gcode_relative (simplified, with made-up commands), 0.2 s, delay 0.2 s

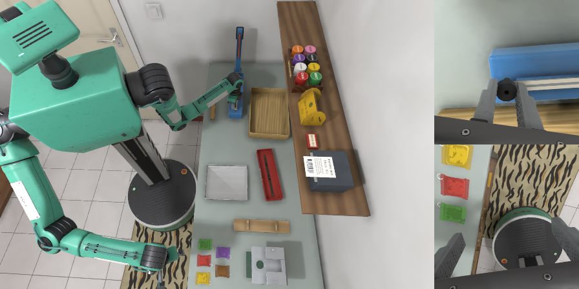R 570 74 195, 0 0 -100, 0 -100 0, 110. L -115 645 111, 0 0 -100, -77 64 0, 23. Base. Camera 678 285 1229, -45 13 -88, 35 94 -4

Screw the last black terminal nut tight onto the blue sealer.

T2 G91 G1 X1.0 Y2.0 Z-3.5 A0.0 B0.0 C0.0 S0.4
